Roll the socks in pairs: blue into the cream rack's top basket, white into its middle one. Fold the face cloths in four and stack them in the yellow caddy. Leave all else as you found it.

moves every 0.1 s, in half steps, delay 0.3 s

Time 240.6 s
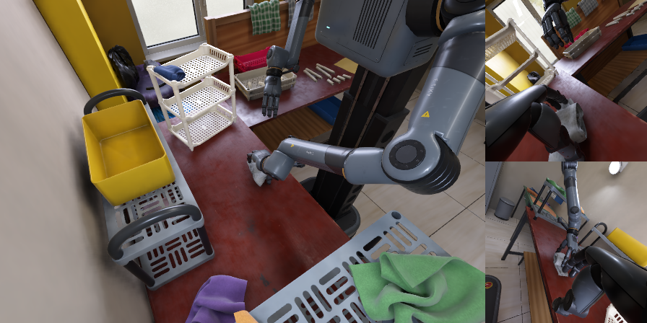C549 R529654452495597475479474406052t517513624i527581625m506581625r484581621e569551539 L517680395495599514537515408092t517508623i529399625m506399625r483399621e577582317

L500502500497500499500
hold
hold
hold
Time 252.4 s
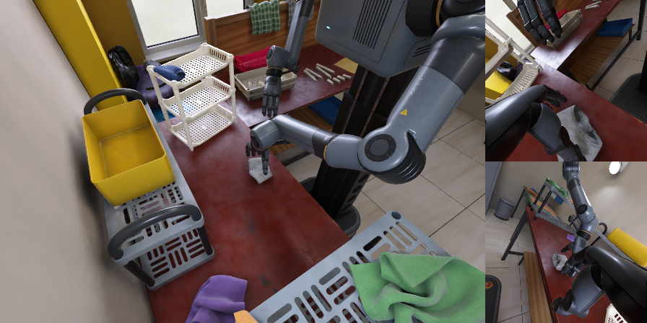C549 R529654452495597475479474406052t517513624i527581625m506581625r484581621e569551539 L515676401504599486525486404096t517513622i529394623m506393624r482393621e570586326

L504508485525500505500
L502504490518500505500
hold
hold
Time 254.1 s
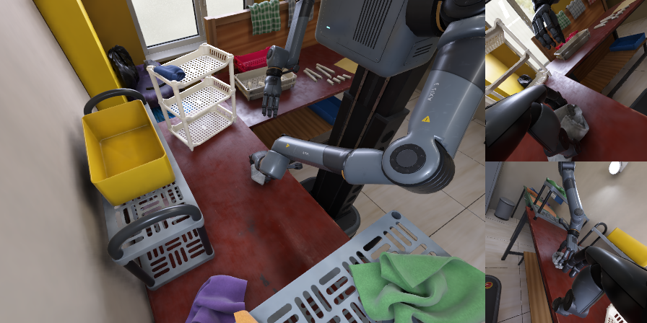C549 R529654452495597475479474406052t517513624i527581625m506581625r484581621e569551539 L517681393497599511528512405056t517491624i527420624m506416624r484415621e579585319

L505500487501498502500t502473492m500511498r501507500
L505500488t500489497i499511498m500510499r501510500
L505500488502498499500t500500501i499507499m500505500r501510500
L505500488502498499500t499503501i500505500m500502501
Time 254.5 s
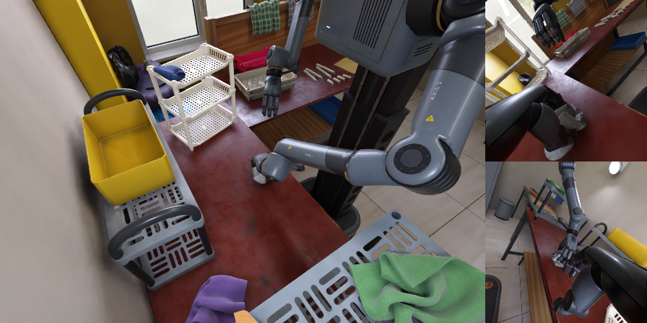C549 R529654452495597475479474406052t517513624i527581625m506581625r484581621e569551539 L519681391497599511529511405020t518467621i525436623m506424623r485425621e580583317

L505500487503498501500t499503501m500502501r501506499
L505500487503498501500t499503501i500503500m500501501
L505500487503498501500t500503501i500502500r500504500
L505500488503498501500
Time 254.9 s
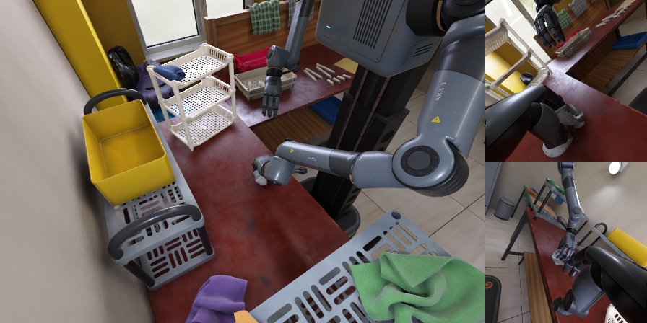C549 R529654452495597475479474406052t517513624i527581625m506581625r484581621e569551539 L520681388497599512531512406014t518466621i525438623m506432623r486436622e582583316

L505500488503498501500t500502500i500501500
L505502487503498501500
L504502485t500501500
L504500489502498499500t500501501
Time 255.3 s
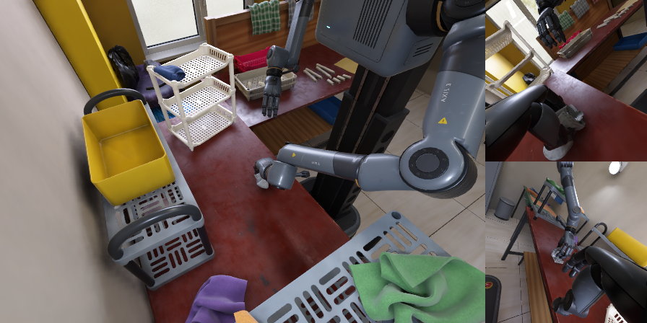C549 R529654452495597475479474406052t517513624i527581625m506581625r484581621e569551539 L521681386496599514532515406017t517470622i525439624m506433624r486440621e584582314

Li500500501
L500500500500500500500
Lr500501499
Li500501500r500502499
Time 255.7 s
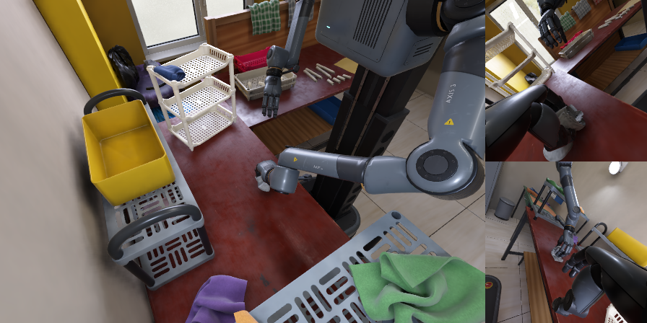C549 R529654452495597475479474406052t517513624i527581625m506581625r484581621e569551539 L521681383495599515533516407019t517472623i525440624m506433624r486440622e586582313

Lm500501501
hold
L502502499r500501500
L502502495505500502500t499506501i501493501m500494501r499492502
L505500491511500504500t499517501i502478501m500483501r498477502
L503500492505500502500t500525500i503471500m500475500r497472501e507500496
L503500492497500499500t500521499i502475499m500480499e492490493
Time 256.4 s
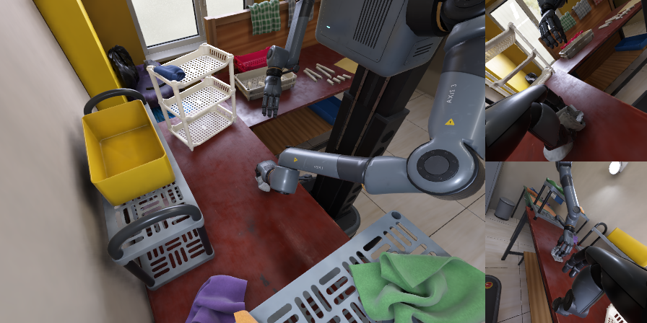C549 R529654452495597475479474406052t517513624i527581625m506581625r484581621e569551539 L521681383495599515533516407020t517473624i525440625m506434625r486442621e586582313

L501502493495500498500t500517499m500488499r499488499
L502502495495500498500t500513498m500495499r499492498
L501502493495500498500t500510498
L504502494
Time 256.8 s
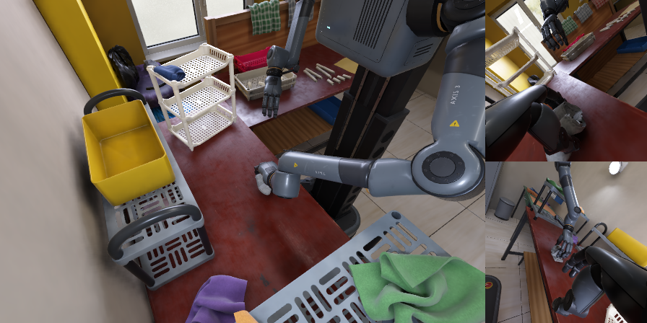C549 R530654452495597475479474406052t517513624i527581625m506581625r484581621e569551539 L522681381494598518533519408063t517492624i527412626m506412626r484415623e587582312

L502500495497500499500
L502500495497500499500t500501500
L502500495497500499500t500497501
L502500495497500499500t500495501
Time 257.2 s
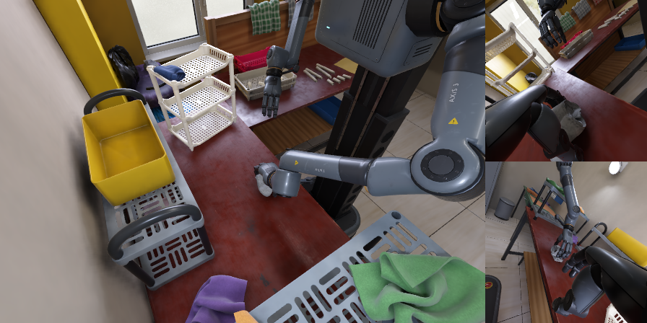C549 R529654452495597475479474406052t517513624i527581625m506581625r484581621e569551539 L522681380495599515533516407080t517504622i528407625m506407625r483408621e586581312

L502498495497500499500t500495501
L502498495497500499500
L502500495497500499500
L502500495497500499500
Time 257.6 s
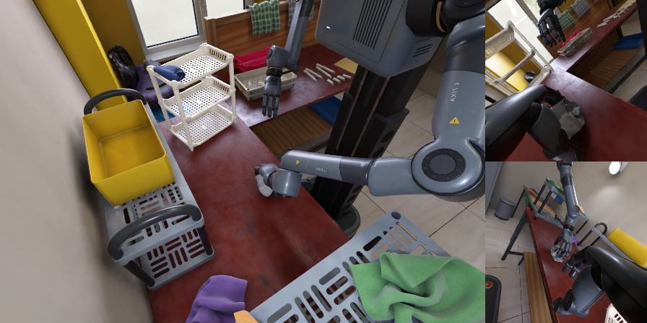C549 R529654452495597475479474406052t517513624i527581625m506581625r484581621e569551539 L523681379496599513533513407078t517502623i528407625m506407625r483407621e586580311

L504500494497500499500
L504500494
L502500495
L502500495497500499500
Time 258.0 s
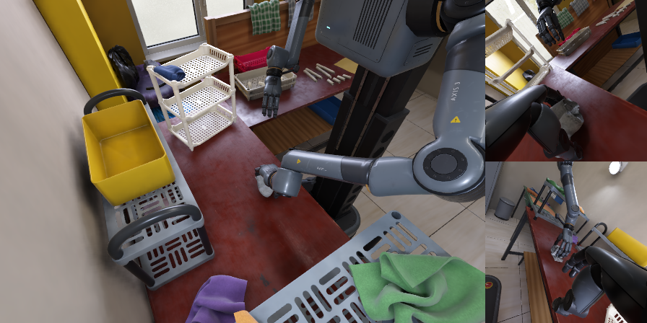C549 R529654452495597475479474406052t517513624i527581625m506581625r484581621e569551539 L523681377497599511533511406076t517500623i528407625m506407625r483407621e586579310

hold
hold
hold
hold
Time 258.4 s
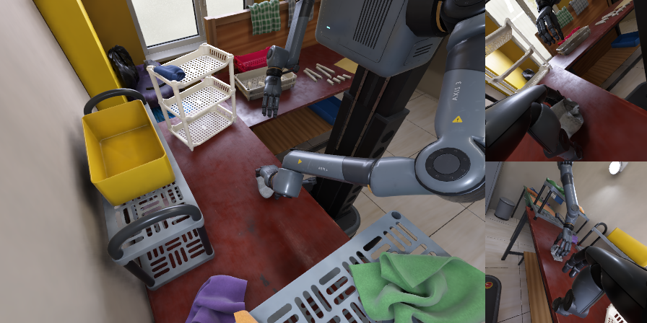C549 R529654452495597475479474406052t517513624i527581625m506581625r484581621e569551539 L524681376497600509534510406076t517500623i528407625m506407625r483407621e586578310

Rt505502501i500504500
Rt530517499i502519498m500512502r500505500
Rt551540487i504540489m500537499r498520500
Rt550561469i505547481m500558487r496541493
Rt521569455i505541476m500556476r495549484
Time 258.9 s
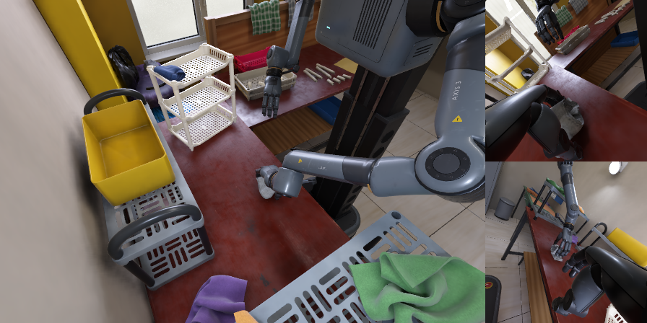C549 R529654452495597475479474406052t525516625i527586625m506584625r484582621e569551539 L524681376497600509534510406076t517500623i528407625m506407625r483407621e586578310

Rt491557461i503522483r496541477
Rt482533477i501511490r498523482
Ri501505494m500506494r499510490
Rt493504498r499505495
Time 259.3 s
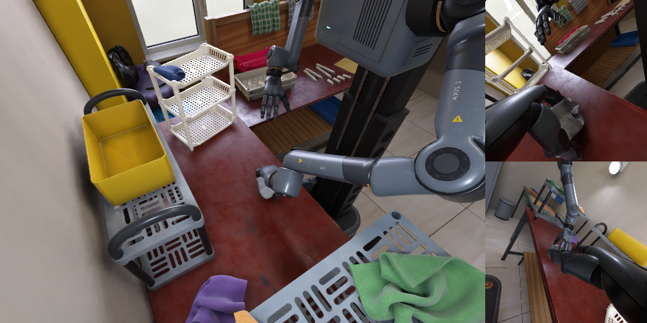C549 R529654452495597475479474406042t576581588i532635605m506643611r480628612e569551539 L524681376497600509534510406076t517500623i528407625m506407625r483407621e586578310

R499504494504500500500r500502498
R495508485511498499500
R490516471518496496500
R486524458524496495500
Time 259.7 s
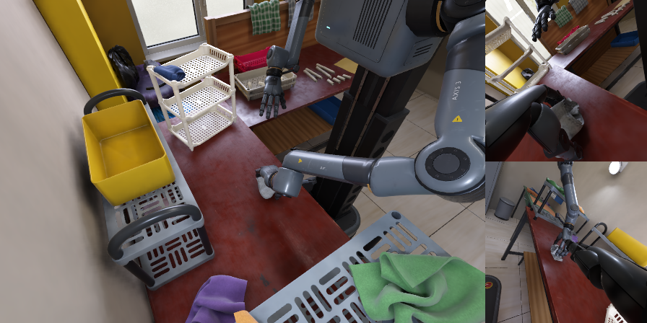C549 R529654452495597476479475405028t558603574i533642596m506653601r478644597e568552539 L524681376497600509534510406076t517500623i528407625m506407625r483407621e586578310

R482530451529496495500
R480534450530496494500e370538468
R481536449529496495500
R487538446524494495500
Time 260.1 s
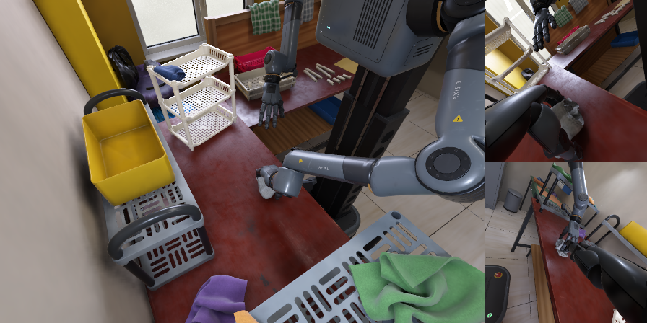C549 R528659445498599490481490402028t557603574i533643596m506653601r478644597e555555538 L524681376497600509534510406076t517500623i528407625m506407625r483407621e586578310

R490538444518496496500
R490538444513496498500
R490538444508498498500
R491540446
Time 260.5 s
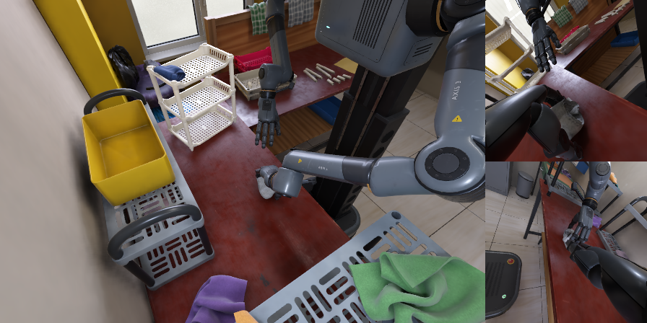C549 R524667435501599510485510402028t557603574i533643596m506653601r478644597e531566530 L524681376497600509534510406076t517500623i528407625m506407625r483407621e586578310

R494538452500500500500
R498530463
R499518476
R499508489
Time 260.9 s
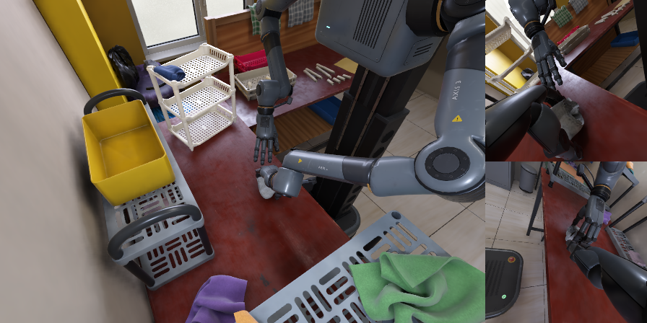C549 R522677422503599516486516402028t557603574i533643596m506653601r478644597e525582517 L524681376497600509534510406076t517500623i528407625m506407625r483407621e586578310

hold
hold
hold
R500506496
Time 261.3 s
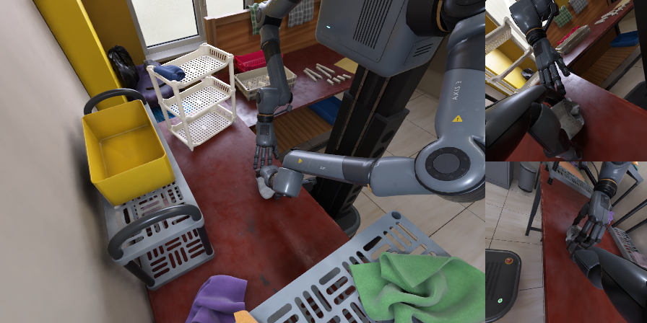C549 R522679419502599516486516402028t557603574i533643596m506653601r478644597e525585514 L524681376497600509534510406076t517500623i528407625m506407625r483407621e586578310

R499512494
R499514494
R499514494
R499516494
R499514494
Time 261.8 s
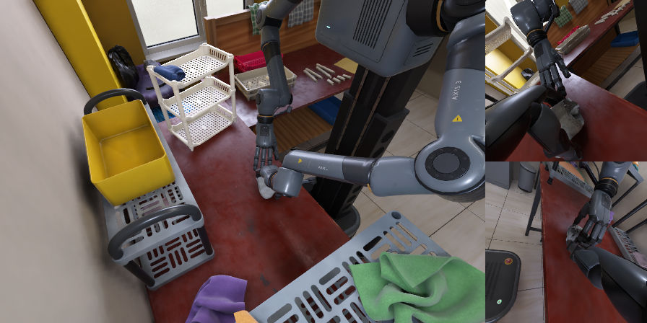C549 R522681419502599515486516402028t557603574i533643596m506653601r478644597e526586513 L524681376497600509534510406076t517500623i528407625m506407625r483407621e586578310

R500508496
hold
Rm500499501
Rm500499502
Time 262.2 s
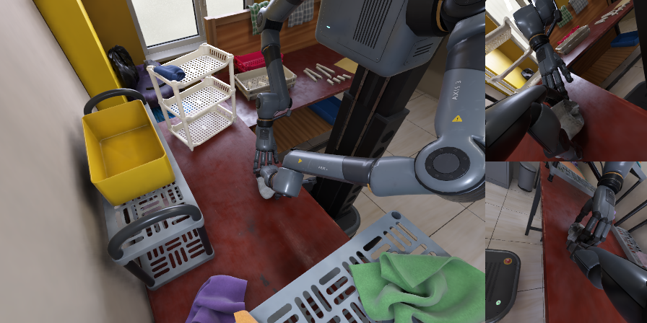C549 R522684417502599515486516402028t557603574i533643596m506653601r478644597e526588511 L524681376497600509534510406076t517500623i528407625m506407625r483407621e586578310

Rm500498502
R501502502
R501504502m500498502
Rm500498502 L503500492
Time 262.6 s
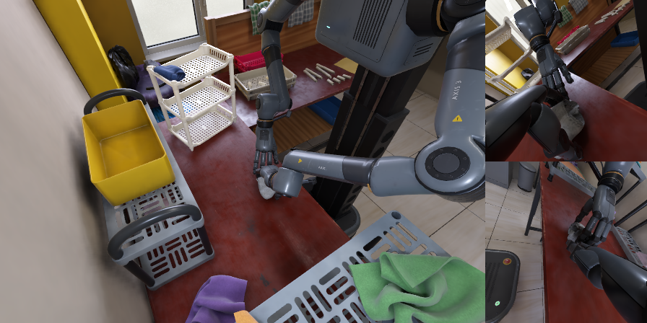C549 R522684417502599515486515402029t557603574i533643596m506654600r478644597e527588511 L524681376497600509534510406076t517500623i528407625m506407625r483407621e586578310

R500502500 L505500484
Rm500497503 L507500479
L507500479
Rm500497503 L507500479
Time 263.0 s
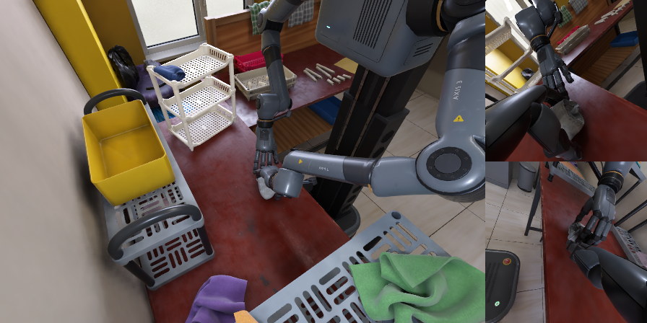C549 R522684417502599515486515402028t557603574i533643596m506654600r478644597e527589511 L524681375497600509534510406076t517500623i528407625m506407625r483407621e587578309

Rm500497504 L508500480
L507500479
L505500479
L505500479
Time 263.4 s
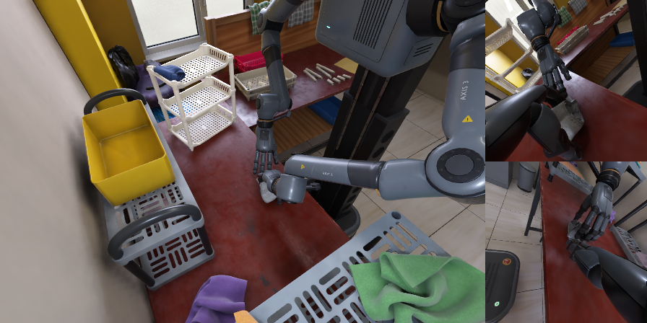C549 R522684417502599514486515402028t557603574i533643596m506653600r478644597e527589511 L526681370497600509534510406076t517500623i528407625m506406625r483407621e590577308

L507500479
L507500479
L506502481
L504502489
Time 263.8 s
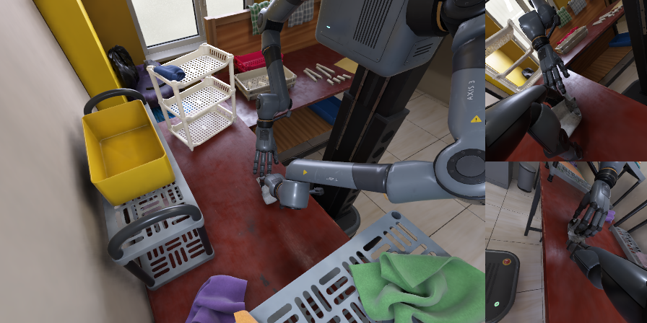C549 R522684417502599514486514402028t557603574i533643596m506653601r478644597e527589511 L527681366497600509534510406076t517500623i528407625m506406625r483407621e591576307

hold
Rm500497504
hold
hold
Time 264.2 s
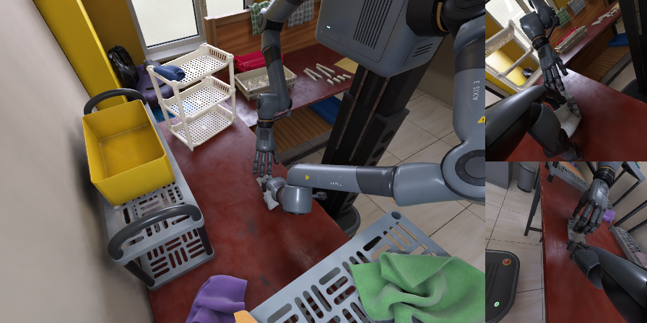C549 R522684417502599514486514402028t557603574i533643596m506653601r478644597e527589511 L529681363497600509534510406077t517500623i528407625m506406625r483407621e593576306

Rm500497503
Rm500498502
Rm500497502
Rm500497503 L500496500e496494496
L500486500497500499500e493482490
L501472497495500498500
Rm500496504 L501456497489500496500
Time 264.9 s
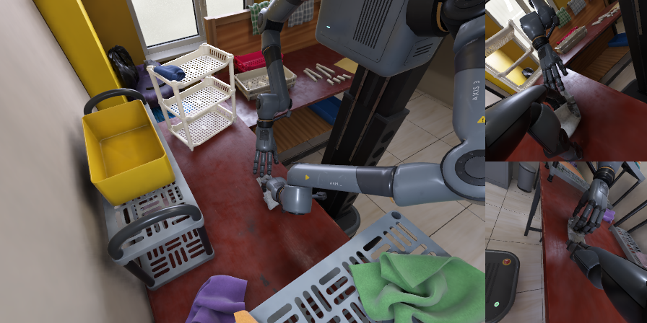C549 R522684417502599514486514402028t557603574i533643596m506653601r478644597e527588511 L529681363497600509534510406077t517500623i528407625m506406625r483407621e593576306

L497444495487496495500
L491438491488488495500
L487440487489478496500
L482446482492472497500
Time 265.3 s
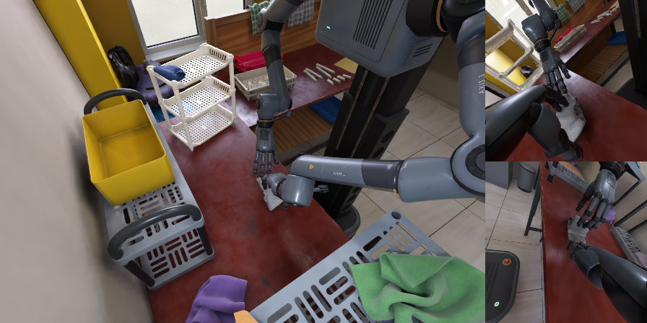C549 R522684417502599514486514402028t557603574i533643596m506653601r478644597e527589511 L529674362499600503534504406076t517500623i528407625m506406625r483407621e592570303

L478450478496468497500
L473454473500468500500
Rm500497504 L472458469500468500500
L472464465500466500500
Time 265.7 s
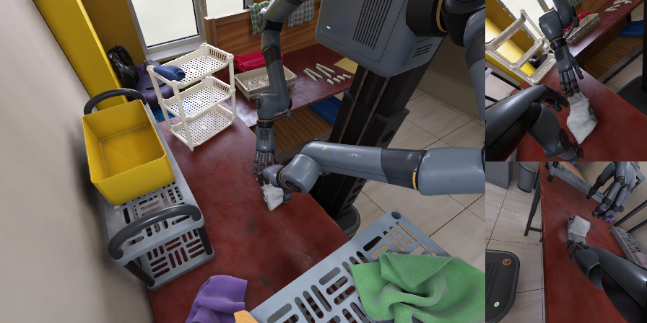C549 R522684417502599514486514402028t557603574i533643596m506653601r478644597e527589511 L525660358502600497552496415076t517500623i528407625m506406625r483407621e597562299

L469470464501466502500
L468476462502466504500
L468482462502468504500
L473488469504476503500
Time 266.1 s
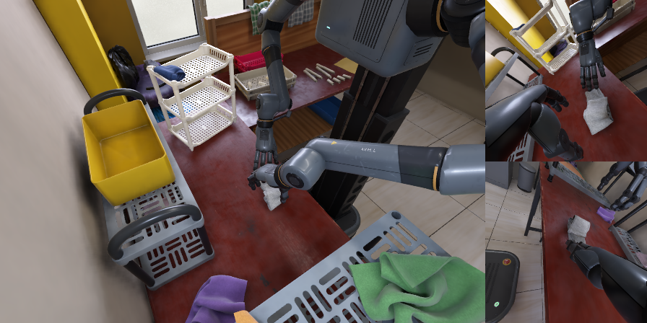C549 R522684417502599514486514402028t557603574i533643596m506653602r478644597e527589511 L520652352503600497570496428076t517500623i528407625m506406625r483407621e601560298

Rm500497503 L481494476502482504500
L489498487
L496500496500496500500
hold
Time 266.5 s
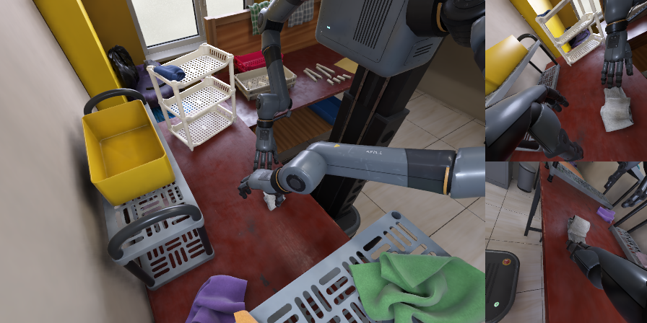C549 R522684417502599514486514402028t557603574i533643596m506653602r478644597e527589511 L513649345501600500583499444076t517500623i528407625m506406625r483407621e605561298

hold
R497502508 L501500502
R495502516
R493502521
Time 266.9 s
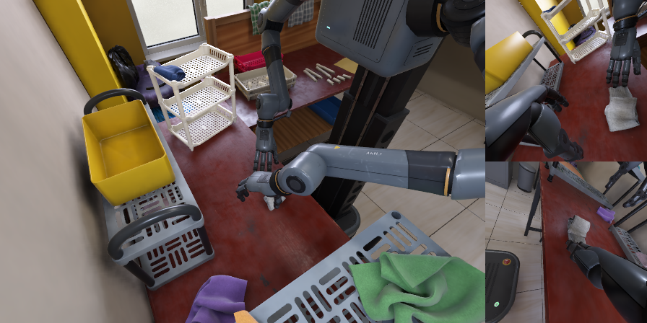C549 R522684417502599514486514402028t557603574i533643596m506653601r478644597e527589511 L512649344501600500585500447076t517500623i528407625m506406625r483407621e606562299

R493502521
R492502520
R494502519
R495502513m500498503
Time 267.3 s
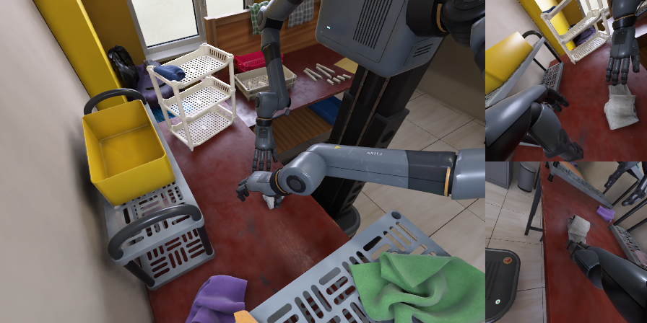C549 R521684420502599514486514402028t557603574i533643596m506653601r478644597e527586513 L513649344501600500585500447076t517500623i528407625m506406625r483407621e606562299

hold
hold
hold
R496502506m500497503
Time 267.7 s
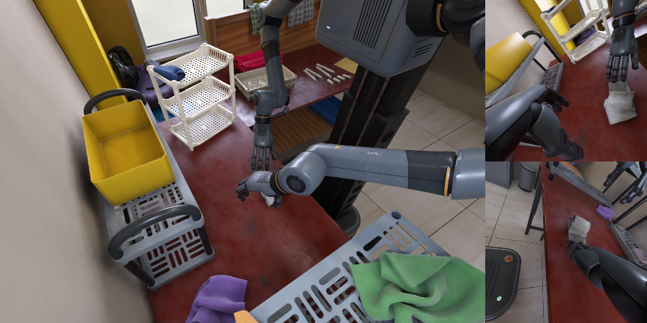C549 R520684423502599514486515402028t557603574i533643596m506653601r478644597e526585515 L513649344501600500585500447076t517500623i528407625m506406625r483407621e606562299

R493502512
R490502521
R491502527m500497503
R490502529
R490502529
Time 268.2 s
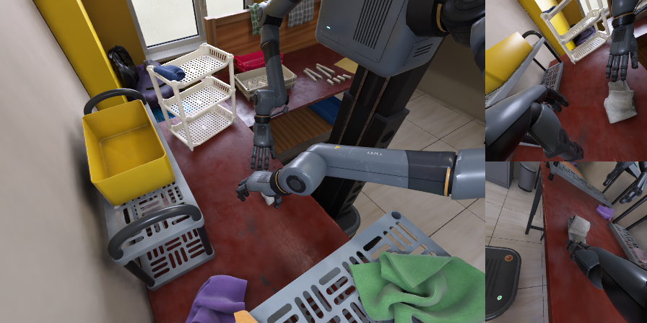C549 R520684424502599514486515402028t557603574i533643596m506653601r478644597e526584515 L513649344501600500585500447076t517500623i528407625m506406625r483407621e606562299

R490502529
R490502529
R490502529
R490502529
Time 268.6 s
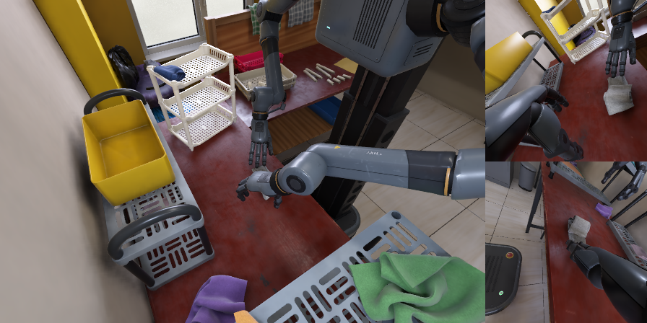C549 R518684429502599514486515402028t557603574i533643596m506653601r478644597e526581518 L513649344501600500585500447076t517500623i528407625m506406625r483407621e606562299

R488502530
R490502529
R492502524
R493502517
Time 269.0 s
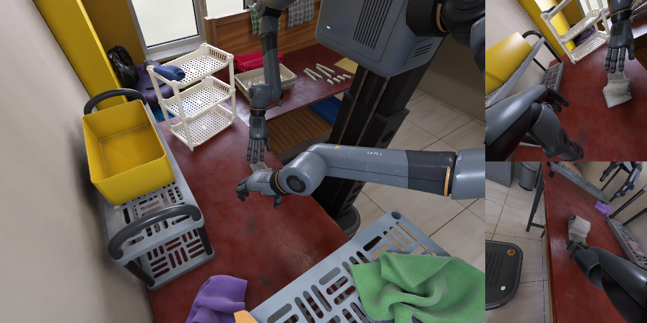C549 R515684435502599514486515402028t557603574i533643596m506653601r478644597e526577521 L513649344501600500585500447076t517500623i528407625m506406625r483407621e606562299

hold
R498502505
hold
hold
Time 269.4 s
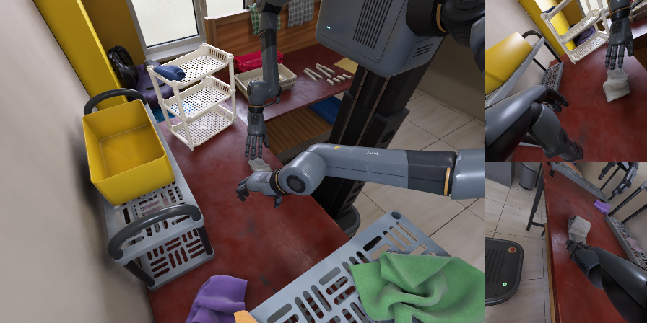C549 R514684440502599514486514402028t557603574i533643596m506653601r478644597e526574523 L513649344501600500585500447076t517500623i528407625m506406625r483407621e606562299

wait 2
R499496503 L502504513502504504500t500496500i500502500m500503500r500504500
R499490503 L504508527504506507500t500494500i500504500m500505500r501506500
R501482502500500500500 L510514542508510512500t500494500m500505500
R502474504m500501499 L511516555512512514500t500495500i500504500m500505500r500504500
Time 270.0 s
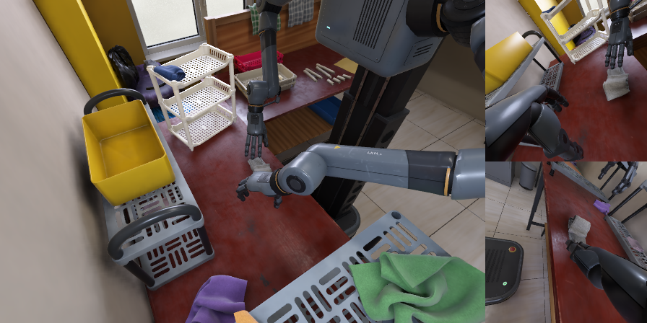C549 R514684440502599514486515402028t557603574i533643596m506653601r478644597e526574523 L512649344500600500585500447076t517500623i528407625m506406625r483407621e606562299

R503470505498500501500m500502498 L513520558512512516500i500504500m500504500
R505470506496500500500 L513522558512512516500i500504500m500503500
R506468508492502502500m500501498 L512526556512514516500t500496500i500501500m500501500
R510468511489504501500m500501499 L512526556515514517500t500488500i500505500m500503500
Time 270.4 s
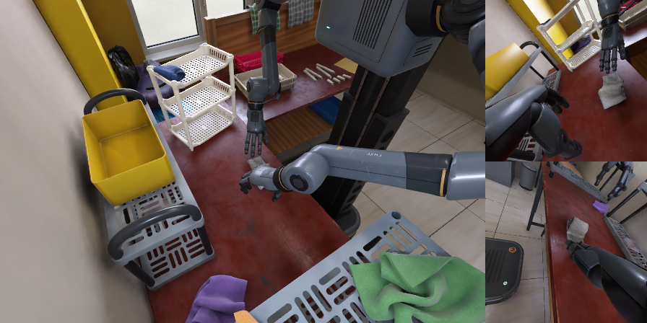C549 R514680441502599514486514402027t557603574i533643596m506651604r478644597e526570525 L514652354491599507580511441064t517493623i527412625m506412625r484414621e609568301

R519466515486508503500 L511526555515512517500t500500501i500501500m500501500
R529466517479512503500 L511528555517512516500t500503500
R535468521474516506500 L511528550516512514500m500499500
R537468522472518507500 L511524544513512513500
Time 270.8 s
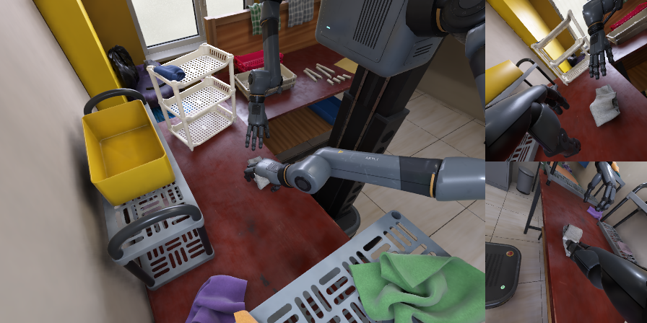C549 R515674443502600509484509402028t557603574i533643596m506652602r478644597e529566529 L516656365482597516572525435057t517489623i527415625m506415625r484414621e609573303

R537472524475518508500 L509524540513510513500
R534474523476518510500 L507524537512508512500
R528480520479516508500 L505518529511506508500
R520486514486512507500 L504512518507506505500
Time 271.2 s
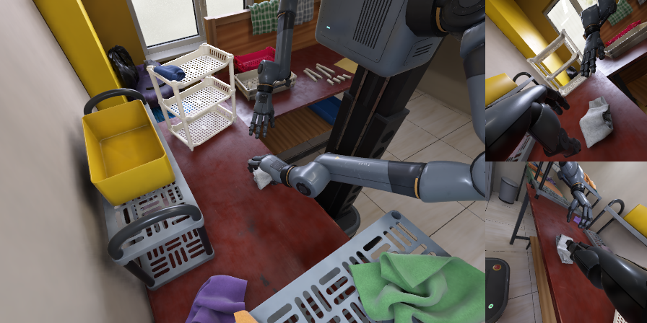C549 R522665447498599489472488405028t557603574i533643596m506653601r478644597e560562536 L518663378472591530561541433060t517491624i527415625m506415625r484414621e603577306

R511494508 L502508508504504503500
R502500504498502501500
hold
hold
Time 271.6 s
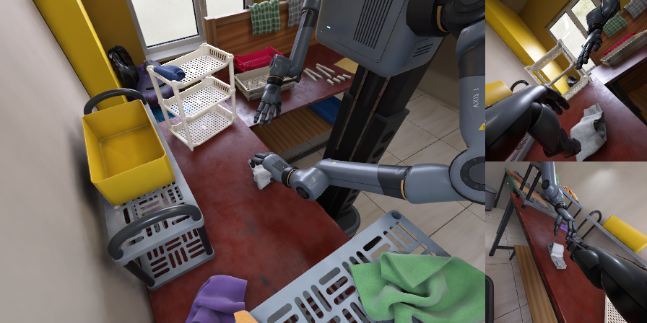C549 R527661450491597477464475410028t557603574i533643596m506653601r478644597e577561534 L519666383469587538556549433060t517492623i527415625m506415625r484414621e600579307

R502500499t501500500i500500501
Rt511492504i499495505m500498502
Rt523467520i498486514m500489510r501495506
Rt514437538i497472522m500475518r502486512
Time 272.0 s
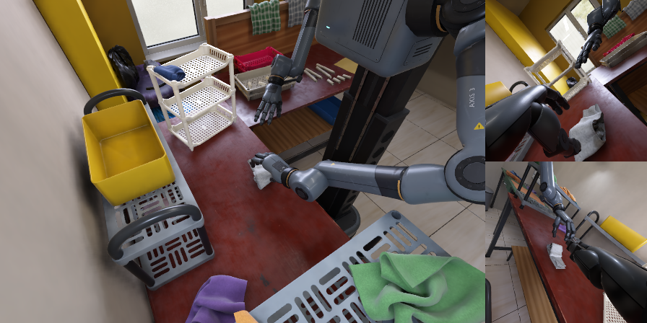C549 R527661450490597476464474411028t558603574i533643596m506653601r478644597e579561534 L519666383469587538555549433060t517492623i527415625m506415625r484414621e599579308

Rt481414545i497471520m500463519r503471521
Rt446416533i498480513m500466513r502477515
Rt444440513i499488506m500478506r502484509
Rt466467500r501487505
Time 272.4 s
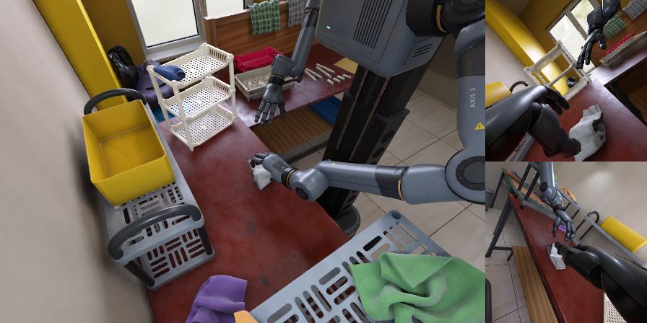C549 R528661450490597476464474411050t579563600i531624614m506636615r479635606e579561534 L519666383469587538555549433060t517492623i527415625m506415625r484414621e599579308

Rt487486497
Rt493495498
Lt500503500i500497500m500497500r500498500
L500504504
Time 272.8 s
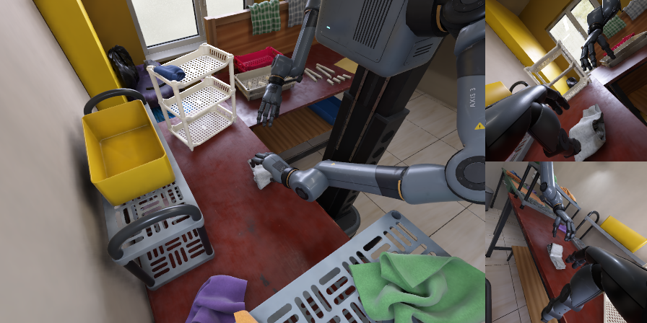C549 R528661450490597476464474411096t522490623i529607623m506608625r482611620e579561534 L519666383469587538555549433060t517492623i527415625m506415625r484414621e599579308

Rt499500500 L499510507500498500500
L500518509
L500524509500498500500
L498526510500498500500
